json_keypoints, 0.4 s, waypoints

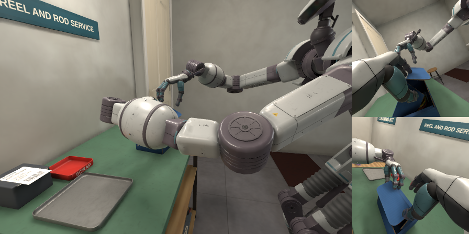R 766 -41 1045, 14 34 -93, 82 49 30, 70, tips 21 13 153, 30 103 155, 6 103 154. L 793 93 985, -24 -63 -74, 9 75 -66, 65, tips 21 -15 153, 30 -101 155, 5 -100 154. Base. Camera 518 856 1211, 23 -94 -27, -97 -23 -1
{"right": {"points": [749.7, -81.5, 1156.4, 729.5, -62.6, 1031.2, 803.3, -18.8, 1058.2], "thumb": [20.8, 12.7, 153.3], "index": [30.2, 103.0, 154.7], "middle": [5.8, 103.2, 154.4]}, "left": {"points": [822.0, 168.5, 1074.1, 797.1, 125.0, 957.2, 789.8, 61.6, 1013.1], "thumb": [21.1, -15.2, 153.4], "index": [30.3, -100.8, 154.6], "middle": [5.3, -100.1, 154.2]}, "base": [0.0, 0.0, 0.000]}

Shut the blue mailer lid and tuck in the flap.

{"right": {"points": [751.5, -51.0, 1159.2, 724.7, -39.3, 1034.4, 810.1, -14.6, 1051.1], "thumb": [20.9, 12.4, 153.3], "index": [30.1, 103.2, 154.7], "middle": [5.8, 103.5, 154.5]}, "left": {"points": [822.6, 168.2, 1072.9, 796.7, 123.2, 957.4, 790.0, 62.6, 1011.0], "thumb": [20.5, -16.7, 153.3], "index": [29.4, -98.8, 154.5], "middle": [5.6, -99.1, 154.1]}, "base": [-0.2, -0.1, 0.000]}
